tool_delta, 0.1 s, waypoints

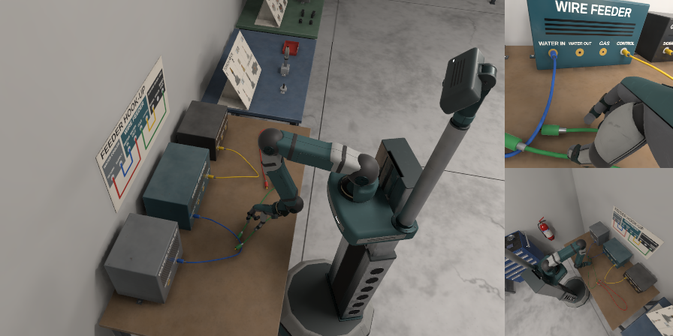R 53 1528 1014, -43 83 -36, -65 0 76, 22, tips 15 21 125, 15 72 125, 6 43 74. Base. Camera 2438, 3 75 66, 100 -4 0

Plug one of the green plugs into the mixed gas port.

R501500501500500501499t500499500i500500500m500500499 B500500501
